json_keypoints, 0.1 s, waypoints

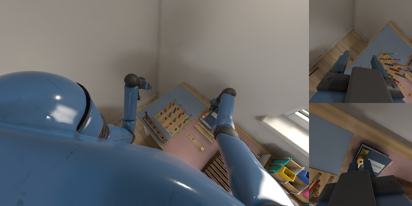R 660 -236 831, 0 0 -100, 16 -99 0, 20. L 511 301 1006, 56 0 -83, 12 -99 9, 70. Base. Camera 92 29 1595, 47 22 -86, 43 -90 0
{"right": {"points": [660.0, -236.0, 950.7, 656.8, -216.6, 830.7, 663.1, -256.1, 830.8]}, "left": {"points": [443.5, 301.2, 1105.1, 516.5, 256.3, 1009.8, 505.4, 345.3, 1001.9]}, "base": [0.0, 0.0, 0.000]}

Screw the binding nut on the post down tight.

{"right": {"points": [660.3, -236.0, 951.2, 667.5, -222.8, 831.1, 652.7, -249.6, 831.2]}, "left": {"points": [443.5, 301.1, 1104.3, 516.5, 256.2, 1009.0, 505.4, 345.2, 1001.1]}, "base": [-0.2, -0.1, 0.000]}
